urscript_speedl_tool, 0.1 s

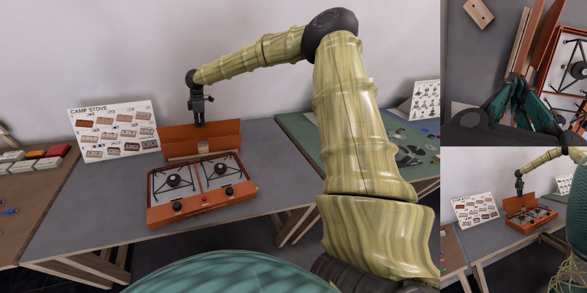R -108 491 711, 0 100 0, 20 0 -98, 3. Base. Head -18 43. Camera 694, 0 68 74, 100 0 0

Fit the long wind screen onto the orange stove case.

speedl(in_tool([-0.045, 0.093, -0.238, 0.03, -0.09, -0.05]), a=5)
rq_move(255)
set_base([0.000, 0.000, 0.00])
set_head([0.00, 0.00])
